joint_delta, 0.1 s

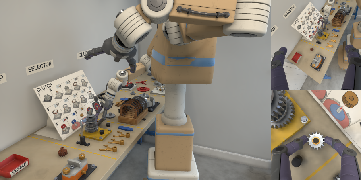R joints 20 18 -48 76 -23 -45 133, 424 -131 882, 43 24 -87, 49 -87 0, 35, tips 0 -25 146, 0 26 146. L joints 71 120 -63 122 -45 58 129, 248 386 1342, 36 -77 -53, -92 -21 -32, 126, tips 0 75 146, 0 -74 147. Torso joints 727. Base. Camera 122 1136 1511, 6 -94 -32, -100 -6 0

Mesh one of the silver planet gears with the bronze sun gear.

R501516527571437448547485t500507498i500490497 L500500501500500500500500 B500500500
